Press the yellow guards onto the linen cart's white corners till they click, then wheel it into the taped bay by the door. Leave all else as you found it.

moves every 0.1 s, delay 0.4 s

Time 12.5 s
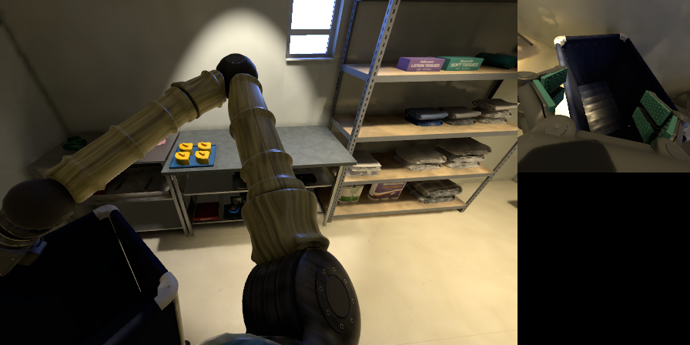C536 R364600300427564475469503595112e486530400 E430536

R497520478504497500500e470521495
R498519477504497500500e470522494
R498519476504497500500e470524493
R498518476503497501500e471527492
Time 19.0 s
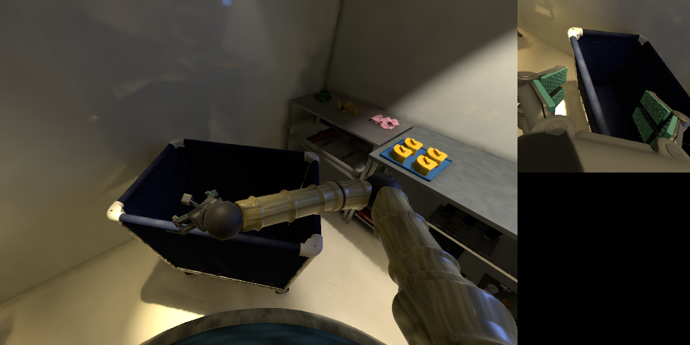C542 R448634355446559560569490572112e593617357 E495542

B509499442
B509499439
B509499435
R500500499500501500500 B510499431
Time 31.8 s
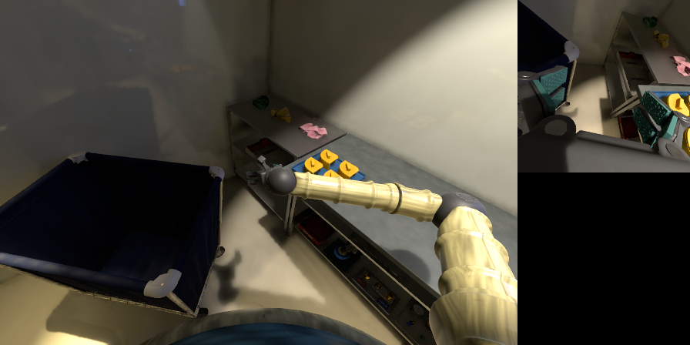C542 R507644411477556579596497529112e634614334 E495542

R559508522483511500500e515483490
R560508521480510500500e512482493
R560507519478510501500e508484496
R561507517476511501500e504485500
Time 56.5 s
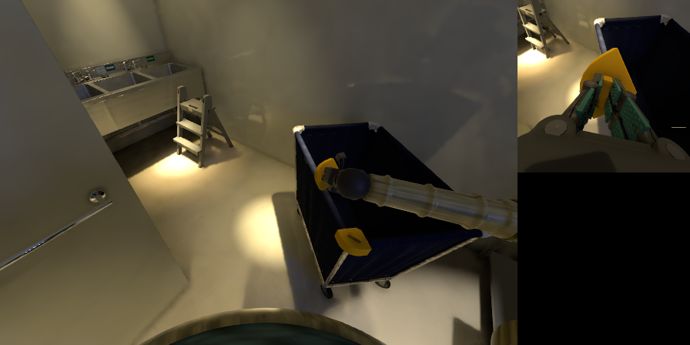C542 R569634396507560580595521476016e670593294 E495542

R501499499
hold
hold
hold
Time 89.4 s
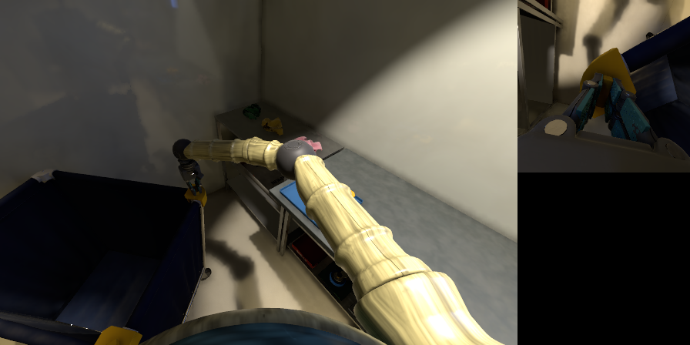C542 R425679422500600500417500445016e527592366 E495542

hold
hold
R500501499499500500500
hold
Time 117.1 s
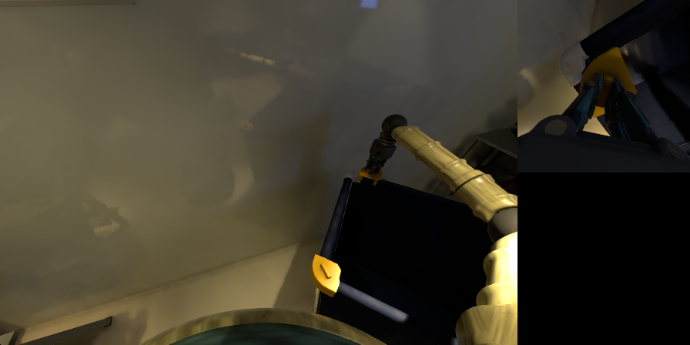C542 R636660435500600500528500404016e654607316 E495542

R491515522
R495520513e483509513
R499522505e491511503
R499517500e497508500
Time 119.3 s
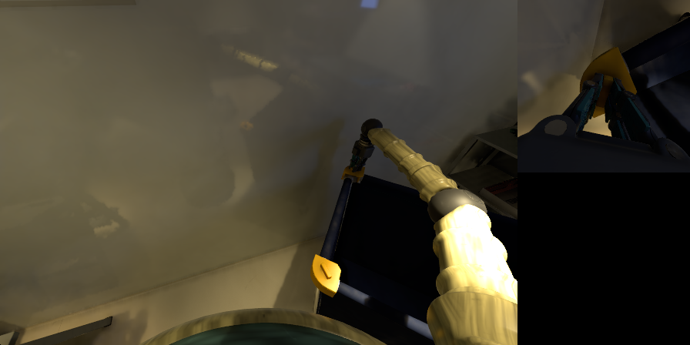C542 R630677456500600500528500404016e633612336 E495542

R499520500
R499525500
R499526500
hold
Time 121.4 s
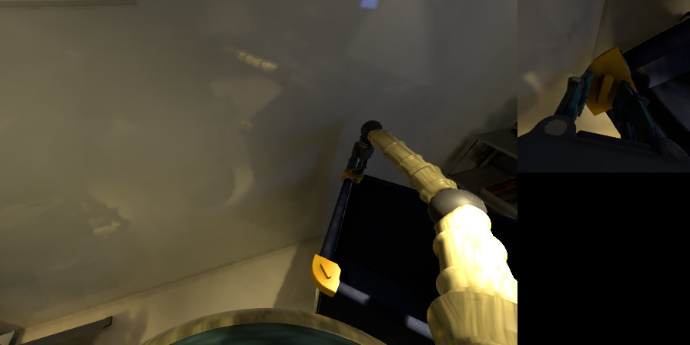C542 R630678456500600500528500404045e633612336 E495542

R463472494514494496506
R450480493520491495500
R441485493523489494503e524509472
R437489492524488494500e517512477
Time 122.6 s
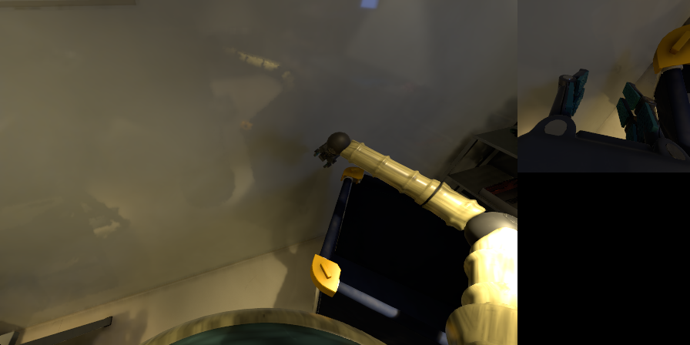C542 R578656450506576565561548437061e649616319 E495542

R442493474508488495503e488511507
R442492472506488496500e486509510
R443493470504487496504e485507512
R444493469503487496500e484506513
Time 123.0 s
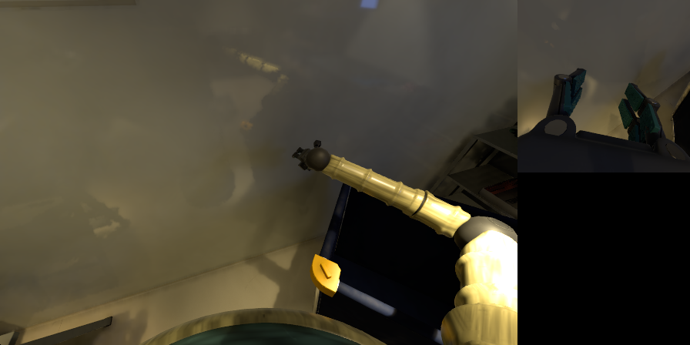C542 R550652442497560580575554462068e646621320 E495542

R445494467501488495500e482504515
R446494465500488495503e480503516
R448493463500487495505e480502516
R449493461500487495500e480502516
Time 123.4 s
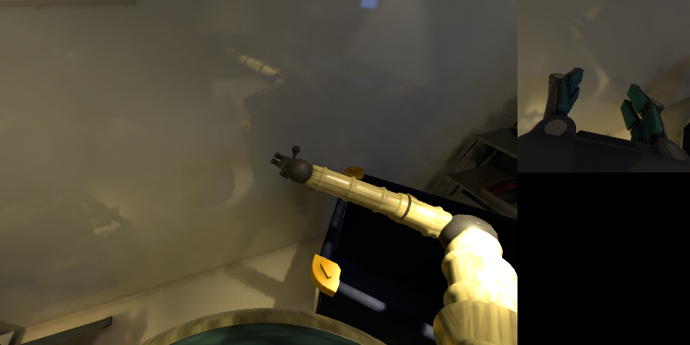C542 R525648429486553583584551482075e640625324 E495542

R450493459500487496500e479502516
R453492458500487496500e478501516
R454491455501486495503e477501516
R456491454501486495500
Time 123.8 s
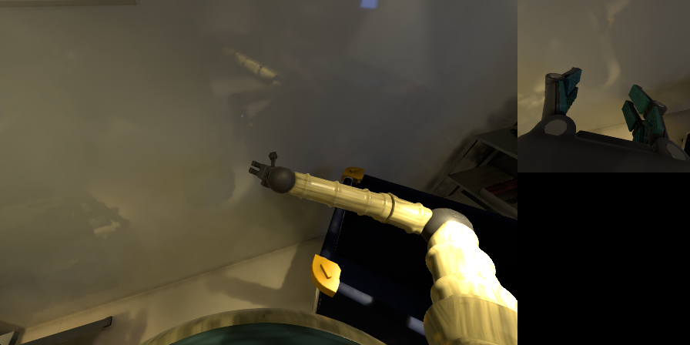C542 R501645413475554580590544499080e631627331 E495542

R456491453501486495500
R458491453501487495500
R459492452501487495500e468499518
R461490450501486495500e466499517
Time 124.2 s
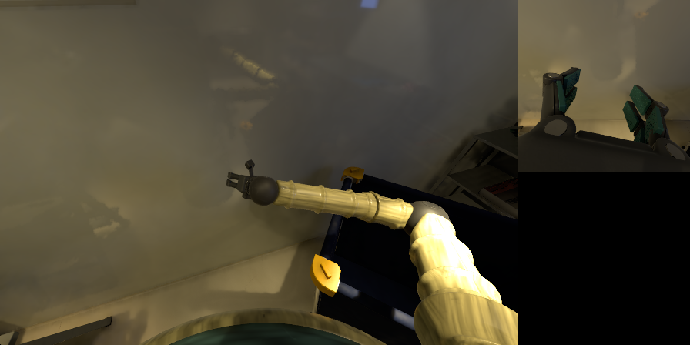C542 R480642394463556574591537518083e621628338 E495542

R463490450501486495500
R468492456501488496500
R475494465500491497500
R486496479500495498500
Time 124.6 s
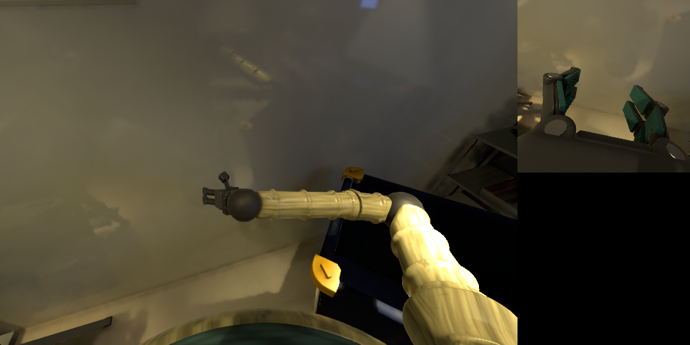C542 R462638373453557567588529537083e608627347 E495542

hold
hold
R500500501
R499500500
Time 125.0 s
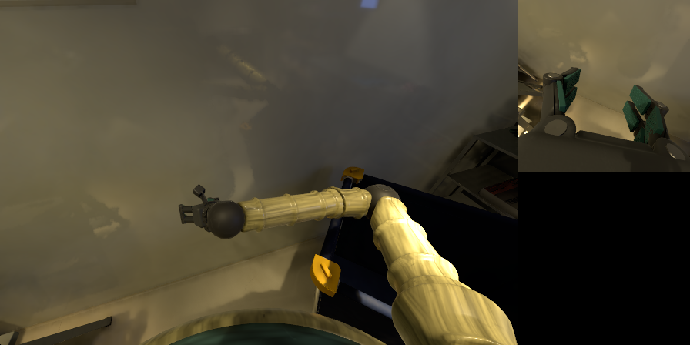C542 R449634355446560560583523551083e593625354 E495542

hold
hold
R499500500
hold
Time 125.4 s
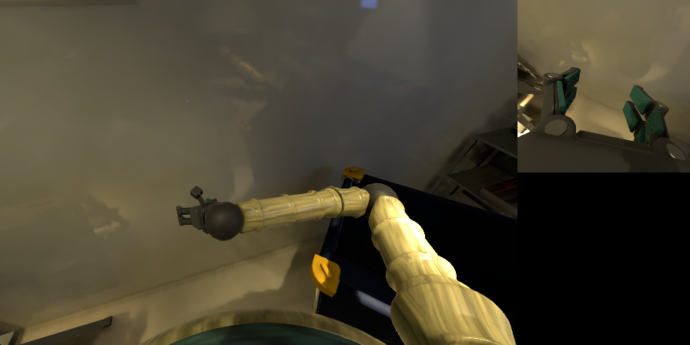C542 R448634355446560559583524551083e592625354 E495542

R499500500500499500500
hold
hold
B500500499
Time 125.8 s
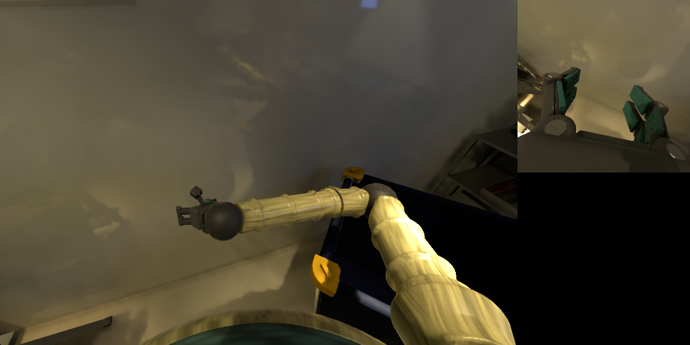C542 R448634355446560559583524551083e592625354 E495542

B497500494
B494500486
B491500477
R502499499 B488500468
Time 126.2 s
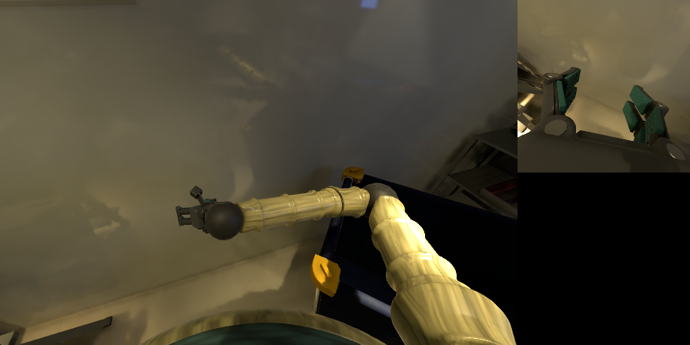C542 R448634355445560559582524552083e592625354 E495542

B484501460
B481501453
B478501447
R500500499500501500500 B476501442
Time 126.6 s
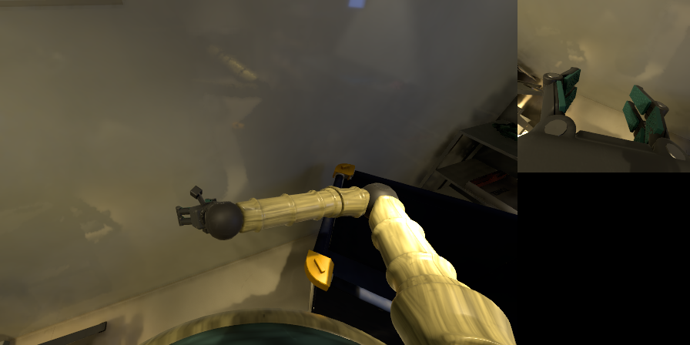C542 R448634355446560559582524552083e593625354 E495542

R500500500 B474502435
B472502431
B470502427
B469502424
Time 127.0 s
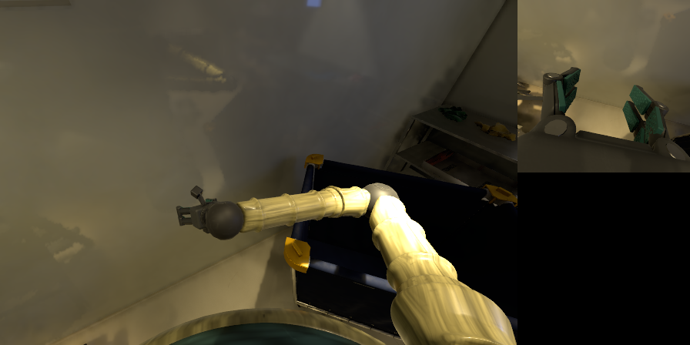C542 R448634355446560559582524552083e589625358 E495542

B468502422
B467503420
R500500499 B467503419
B467503421
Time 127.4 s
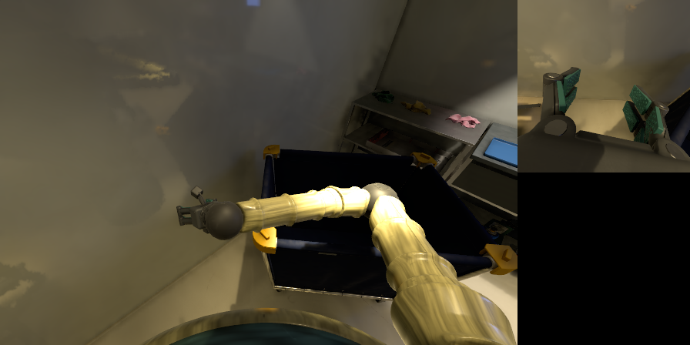C542 R448634355446560559583524551083e588625358 E495542

B468502423
B469502425
B470502426
B472502431
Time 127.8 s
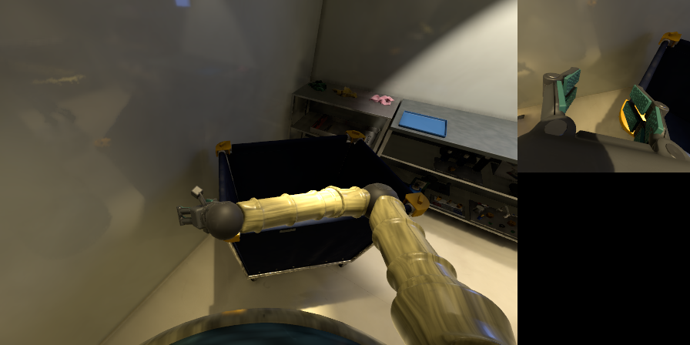C542 R448634355446560559582524551083e588625359 E495542

B473502435
B476502442
R498500500 B478502448
B481501455
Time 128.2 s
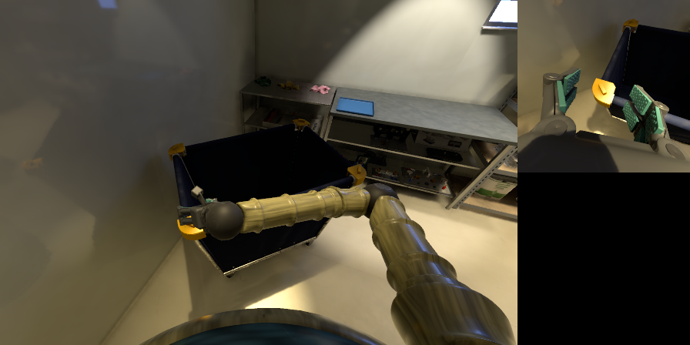C542 R448634355446560559582524551083e589625358 E495542

B484501461
B487501468
B490501476
R499500500 B494501485
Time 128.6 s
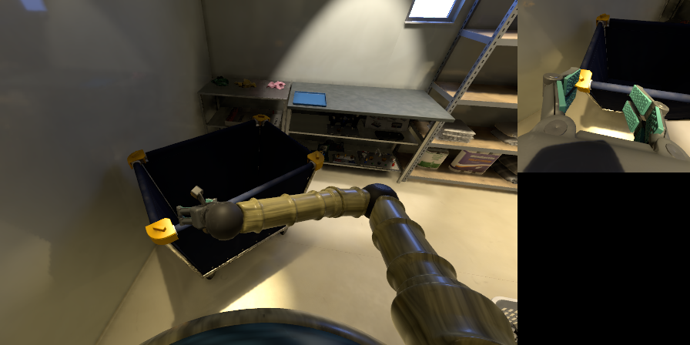C542 R448634355446560559582524551083e590625357 E495542

R497501500500499500500 B498501492
hold
hold
hold
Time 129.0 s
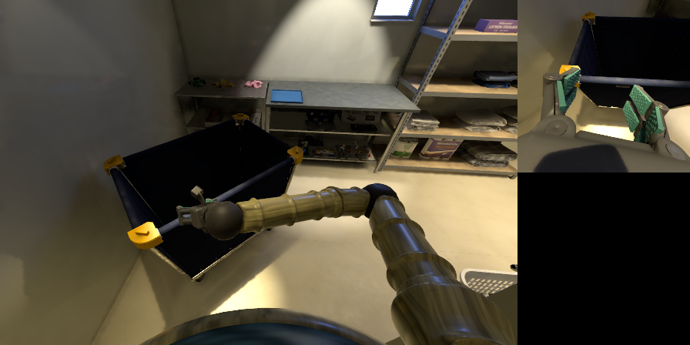C542 R448634355446560559582524551083e592625355 E495542

R501499499
hold
hold
hold
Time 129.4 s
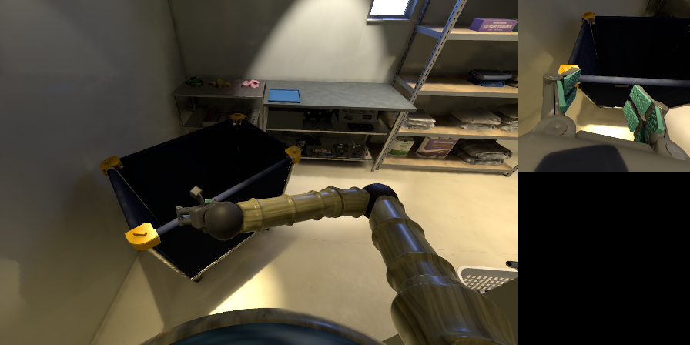C542 R448634355445560559582524552083e592625354 E495542

hold
B500500500 E496500
E479499
E451496
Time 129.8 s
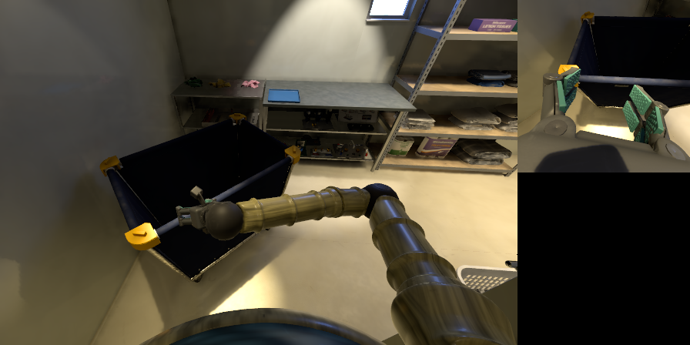C542 R448634355445560559582524552083e593625354 E495542

E419494
E389491
E366490
E352489
E347488
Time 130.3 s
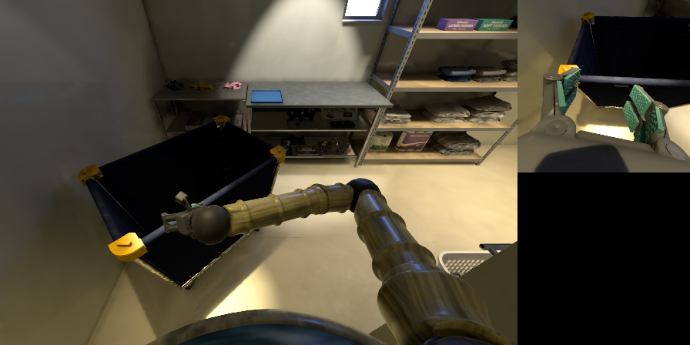C541 R433634348439560552575524562083e577625365 E488541

E353489
E368490
E393492
E424494
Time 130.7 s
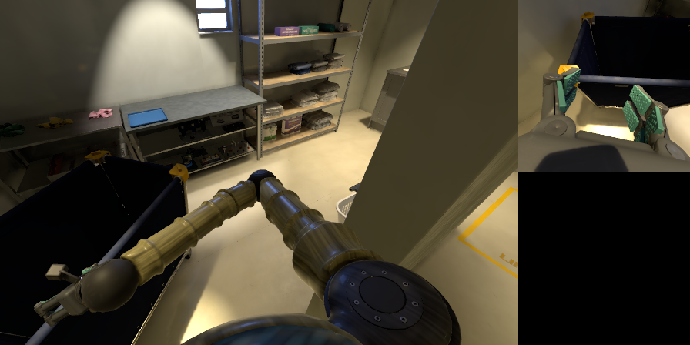C539 R379635292420560509529524593083e490626385 E455539

E457497
hold
hold
hold
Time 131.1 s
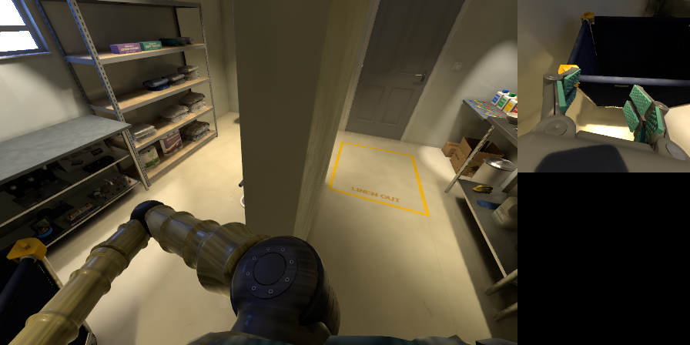C536 R365636214429560463472524593083e404627353 E420536

hold
hold
hold
E503500
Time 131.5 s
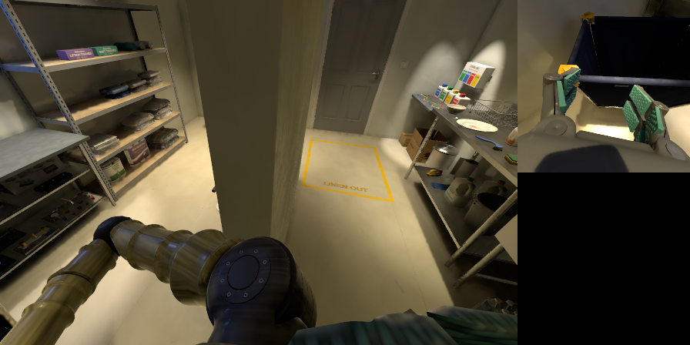C536 R366636205431560458465524591083e396627346 E417536

E518501
E543502
E573505
E603507
E628509
E646510
E656510
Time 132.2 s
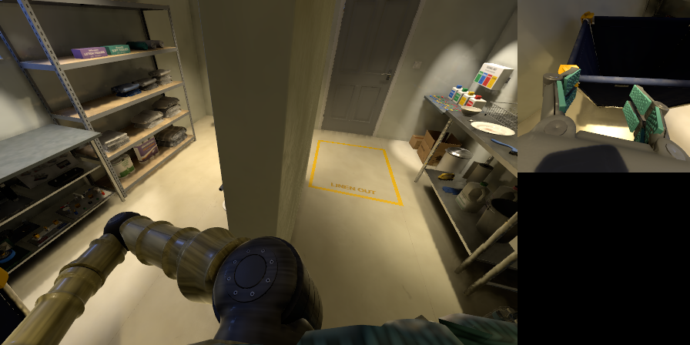C536 R365636214429560463472524593083e404627353 E421536

E658511
E651510
E635509
E612507
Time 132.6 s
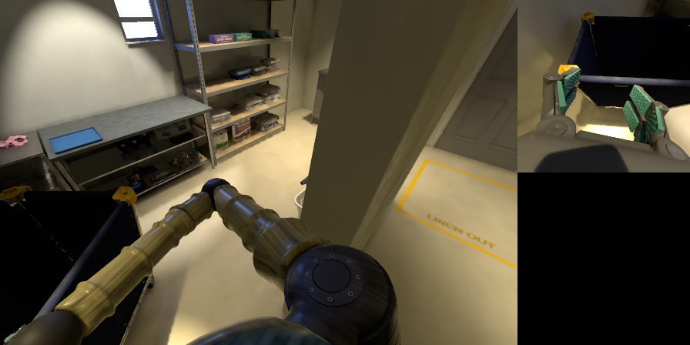C538 R374636282420560503521524595083e477626384 E450538

E582506
E550504
hold
hold
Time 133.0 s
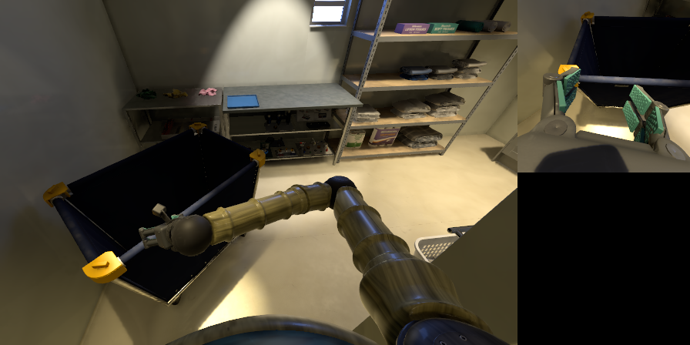C541 R433635348439560552575524562083e577625364 E488541

hold
hold
hold
hold
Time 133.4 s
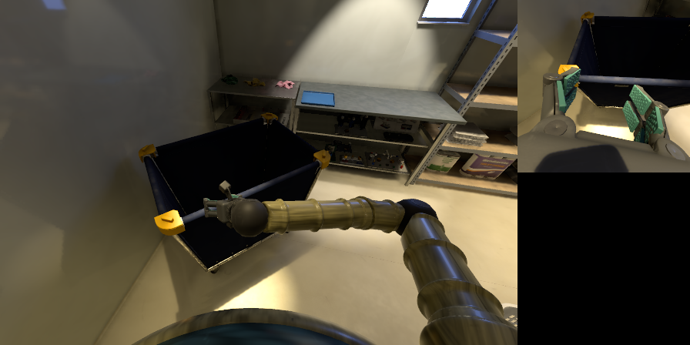C542 R469634362456560567589524538083e612625337 E504542

hold
B503500497
B509500492
B516500486
B522500479
B529499472
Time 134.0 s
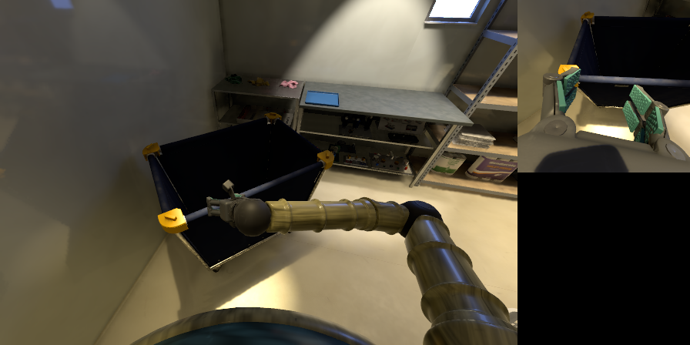C542 R471634362456560567590524537083e613625336 E505542

R501500500 B535499466
B540498463
B546498459
B552498456
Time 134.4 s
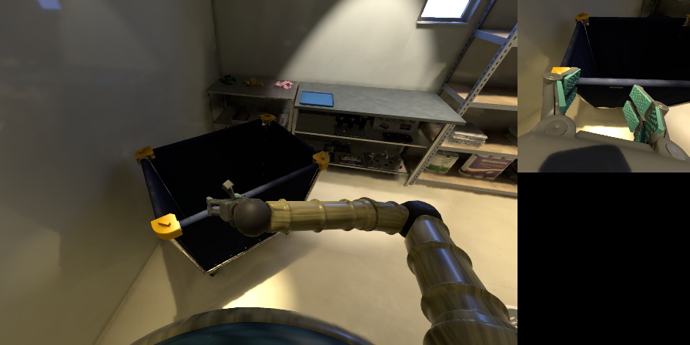C542 R471634362457560568590524537083e613625336 E505542

B556497451
B559497448
B562497447
B565496444
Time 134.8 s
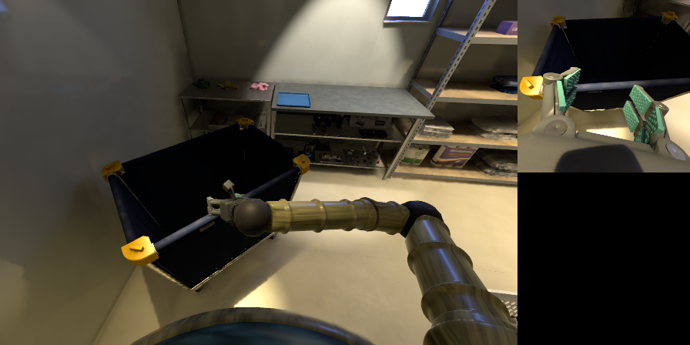C542 R471634362457560568590524537083e613625336 E505542

B567496442
R501500500 B569496443
B568496443
B568496442
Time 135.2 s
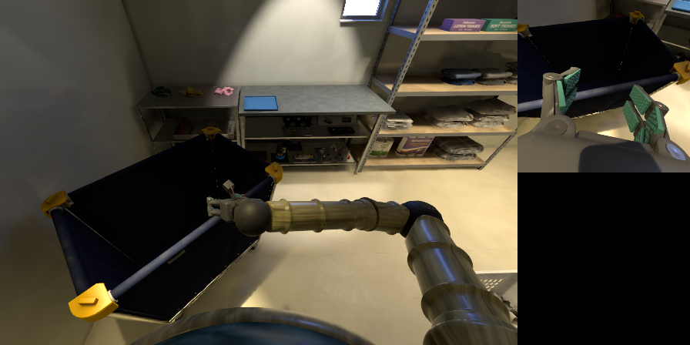C542 R471634362457560568590524537083e613625336 E505542

B567496443
B566496444
B563496446
B560497449
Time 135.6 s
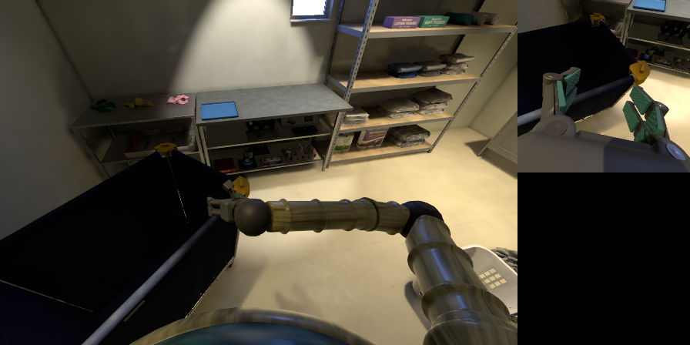C542 R471634362457560567590524537083e613624335 E505542

B556497453
B552497455
B548498460
B543498466
